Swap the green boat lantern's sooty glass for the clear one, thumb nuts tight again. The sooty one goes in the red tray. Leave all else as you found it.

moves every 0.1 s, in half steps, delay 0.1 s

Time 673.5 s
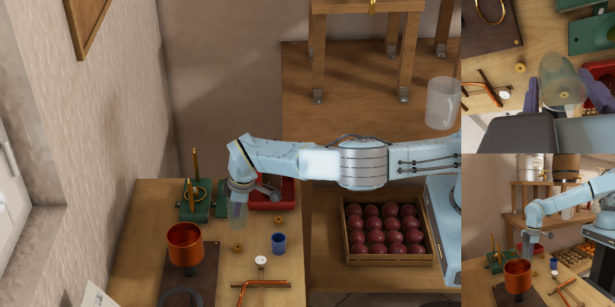C539 R480780541482598500503500600057e549703493

R441454578500494500500e465508586
R436454577500494500500e464516595
R437462568498494501500e470522597
R436466558498494501500
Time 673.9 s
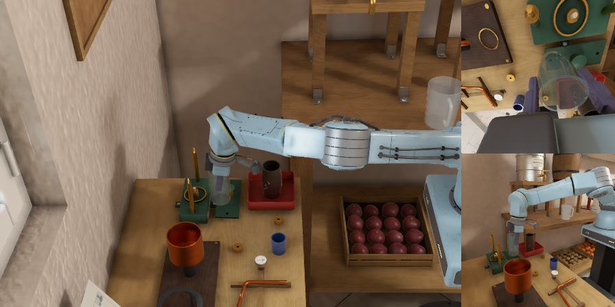C539 R468770557483599500498500600057e543704511

R440480538
R448492521501498502500
R456502509501498502500
R469508503
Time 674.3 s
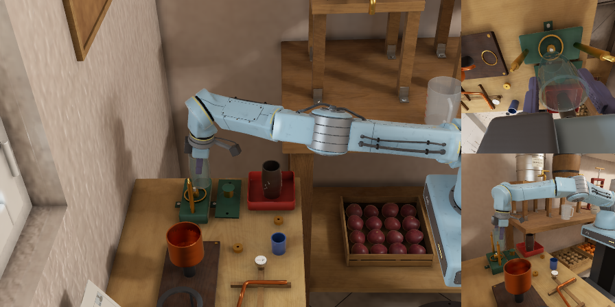C539 R456765566483598499495500600057e538711531

R484512503
R495508498500498500500
R499502498
hold
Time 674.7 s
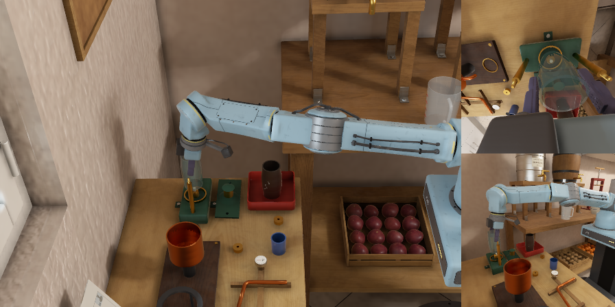C539 R451767566482598499494500600057e537717539

hold
hold
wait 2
R500508500
R501520502
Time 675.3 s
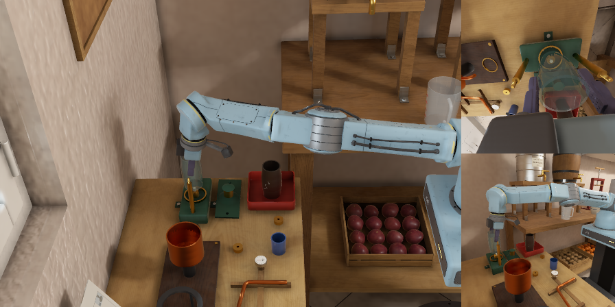C539 R451767566483598499494500600057e537717539

R501534502
R501538502
R500532500
R500524500
